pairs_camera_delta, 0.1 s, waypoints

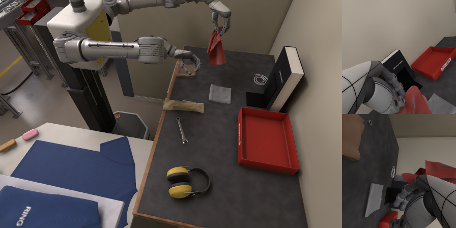R 127 -251 1149, 46 88 3, 85 -46 25, 26, tips 15 30 135, 25 72 136, 6 72 135, -11 73 132. L 255 -428 1028, 8 73 68, -85 -31 43, 0, tips 18 -48 132, 24 -61 135, 6 -59 134, -11 -57 131. Base. Camera 1820, -1 -62 -78

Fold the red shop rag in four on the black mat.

R: position x=+6 y=-25 z=+19 rotation rx=-8.9 ry=-0.2 rz=-8.5 grip=+1 thumb thumb_x=+0 thumb_y=+0 thumb_z=+0 index index_x=+0 index_y=+0 index_z=+0 middle middle_x=+0 middle_y=+0 middle_z=+1 ring ring_x=+0 ring_y=+0 ring_z=+0 | L: position x=+0 y=+0 z=-1 rotation rx=-0.2 ry=+2.0 rz=+2.0 grip=+1 thumb thumb_x=+1 thumb_y=-13 thumb_z=-5 index index_x=-2 index_y=+11 index_z=-4 middle middle_x=+0 middle_y=+3 middle_z=-2 ring ring_x=+0 ring_y=+0 ring_z=+0 | base forward=+0 left=+0 turn_left=+0.0
